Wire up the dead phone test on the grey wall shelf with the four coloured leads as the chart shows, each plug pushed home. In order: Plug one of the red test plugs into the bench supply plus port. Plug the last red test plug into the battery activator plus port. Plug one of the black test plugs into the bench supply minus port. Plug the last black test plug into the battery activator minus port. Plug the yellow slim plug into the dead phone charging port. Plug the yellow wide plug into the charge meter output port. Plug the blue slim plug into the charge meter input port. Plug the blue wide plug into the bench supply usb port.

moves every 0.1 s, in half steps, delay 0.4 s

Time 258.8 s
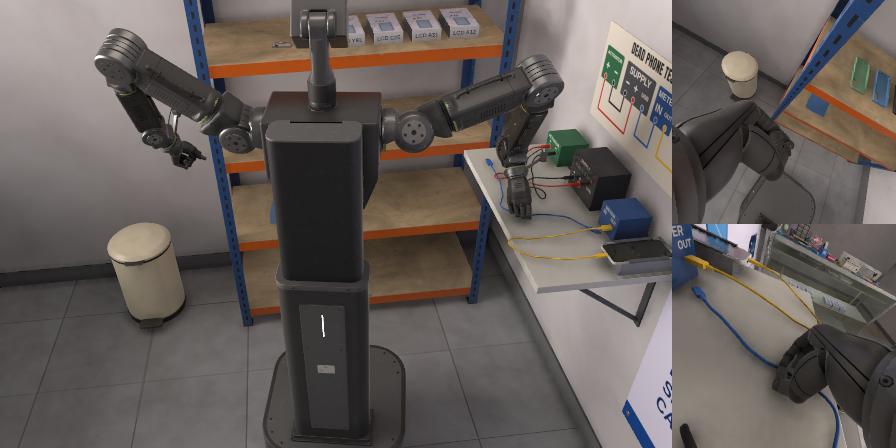C536 R624752594529596494481500402000t515532591i516544593m506536562r492534555l482533550e611647586 L393723638580557518555440442000t518463568i515460605m505463563r492467556l481468550e375621579

R499500498m500500497l501500498
R488500497m500500497r500500498l501500498
R473498498r500500498
R463498499m500500497r500500498l500500498
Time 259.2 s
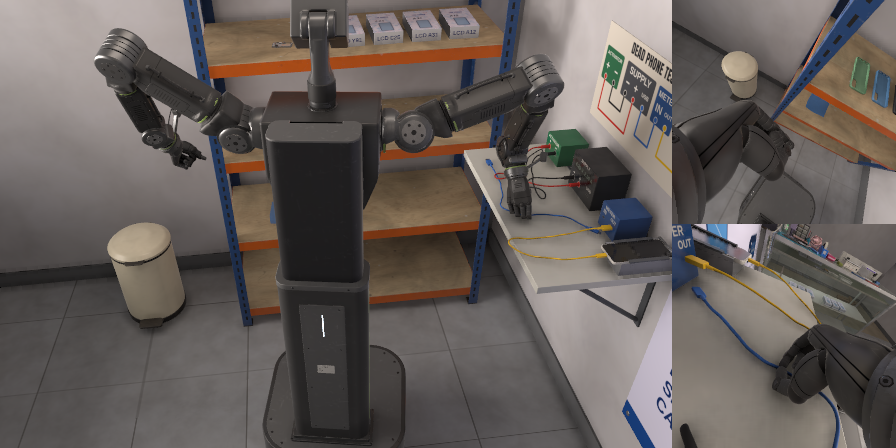C536 R624752594529596494481500402000t515532591i516543592m506536560r492534554l482533549e611647586 L393723638580557518555440442000t518463568i515460605m505463563r492467556l481468550e375621579

R459496500r500500498l500500498
R462496500t500509496i501492495m500500497r500500498
R467496501t500506497i500494496r500500498l500500498
R479498499m500501498r500501498
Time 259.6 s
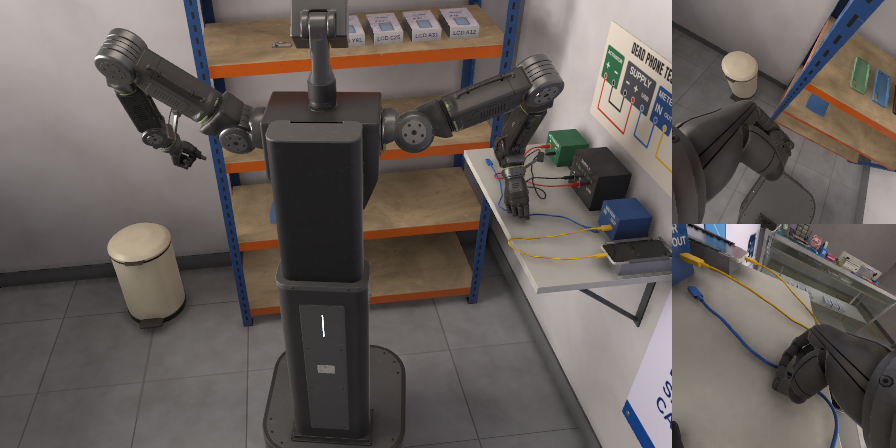C536 R621752594529595494481500402000t515532591i517543592m506536557r492534551l483533547e611647586 L393723638580557518555440442000t518463568i515460605m505463563r492467556l481468550e375621579

Rl500501499
hold
Rr499501500
Rl500501500
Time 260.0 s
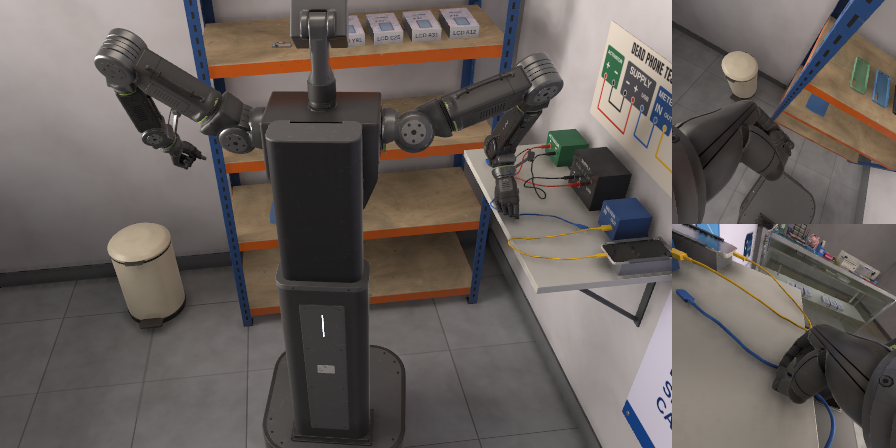C536 R615751594529595494481500402000t515532591i516543592m506537554r492533549l482533544e610646586 L393723638580557518555440442000t518463568i515460605m505463563r492467556l481468550e375621579

Rr499501500
Rt500505497i501495497m500500501r500501500
Rt500500498i500502498m500500503r500500502l500500501
Rt500492500i499510499r500499505l501498504
Rt499490500i498514499m500499507r500499504l500499503
Rt499490501
Rt500495500m500499506r500500502l500500501
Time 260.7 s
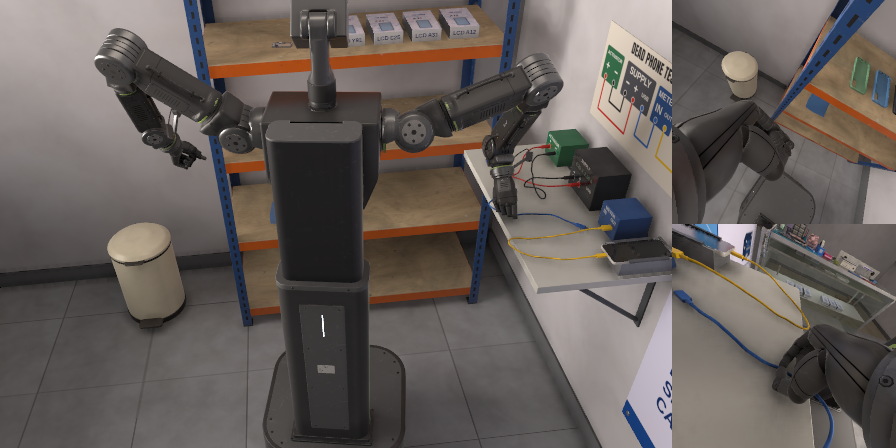C536 R614751594529596494481500402000t515532591i516543592m506537553r491535548l482535544e610646587 L393723638580557518555440442000t518463568i515460605m505463563r492467556l481468550e375621579

Rl500500501
hold
Rr500500502l500500501
Rl500500501
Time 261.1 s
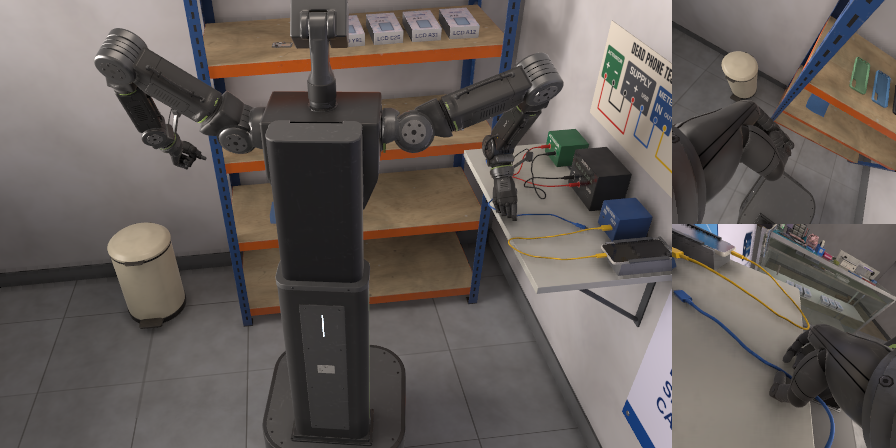C536 R614751594529596494481500402010t514523591i514555591m506536560r492534552l482534547e610646587 L393723638580557518555440442000t518463568i515460605m505463563r492467556l481468550e375621579

Rl500500501
hold
R499490498
R499474498l501500501
R505456496501502502500
R517446489502506506500
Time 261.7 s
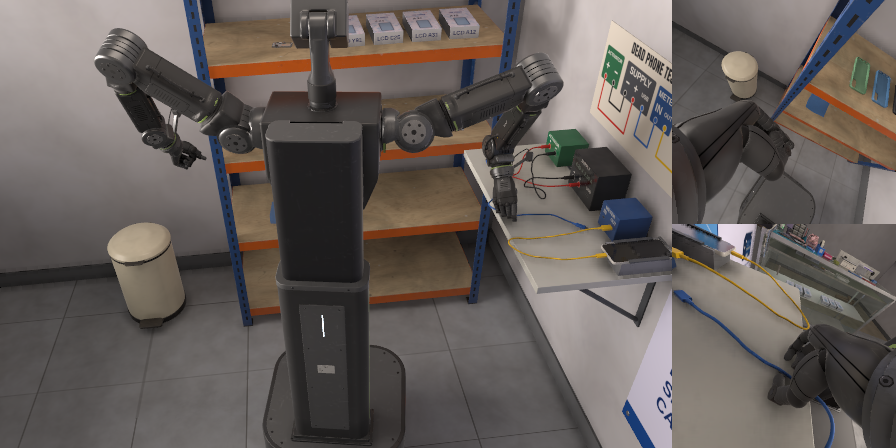C536 R614751594529596494481500402013t514522591i514558591m506536563r492534555l482534549e610646587 L393723638580557518555440442000t518463568i515460605m505463563r492467556l481468550e375621579

R536446481504512512500l500499501
R558454474505520516500
R573466467508524519500
R581478464507526522500
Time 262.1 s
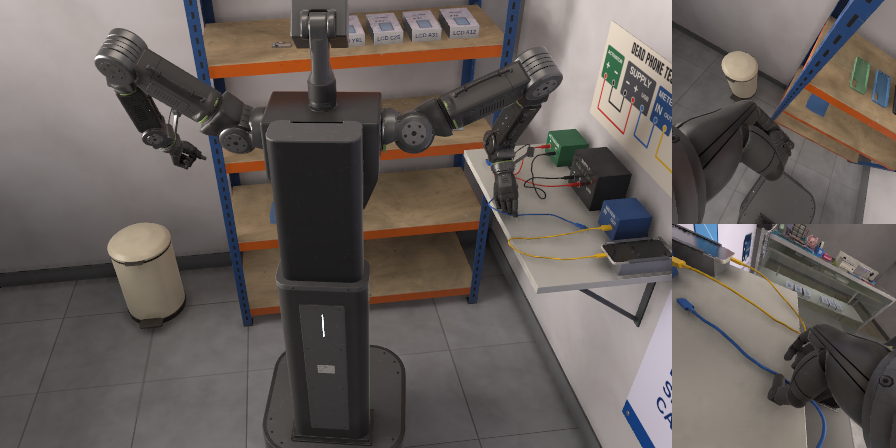C536 R614747594528596494480500402013t514522591i514558591m506536563r492534555l482533550e609642586 L393723639580557518555440442000t518463568i515460605m505463563r492467556l481468550e375621579

R583488462509524521500
R583498462508522519500e513524484
R580506462505520516500e516532498
R577512464504518515500e517538509
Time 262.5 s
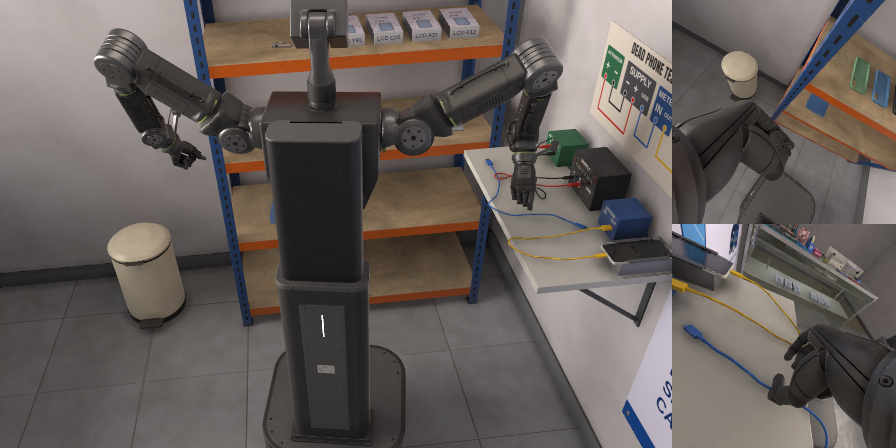C536 R624739590518598495469501405013t514522591i514558591m506536563r492534555l482533550e606635580 L393723638580557518555440442000t518463568i515460605m505463563r492467556l481468550e375621579

R565514469504516512500e517540512
R551512474503512508500e513532513
R533506484e509522511
R515502490501502502500
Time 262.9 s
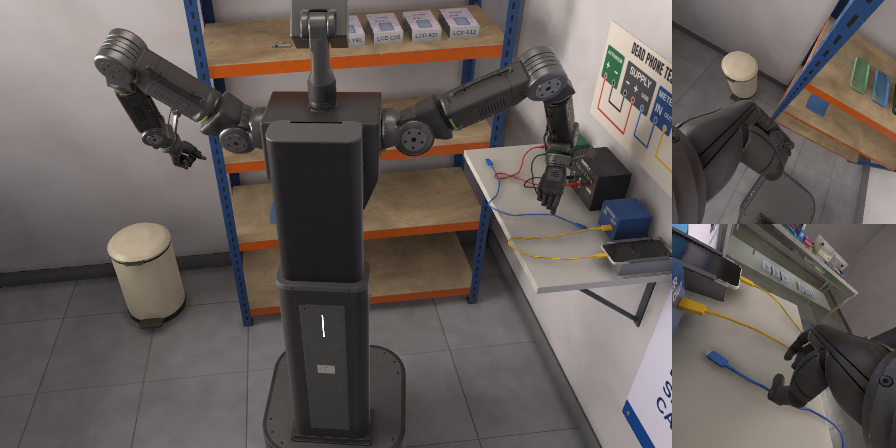C536 R638739584505600498456501410013t514522591i514558591m506536563r492534555l482533551e608638576 L393723638580557518555440442000t518463568i515460605m505463563r492467556l481468550e375621579

hold
hold
hold
R515514503499502498500t500501500i500499500e506522508
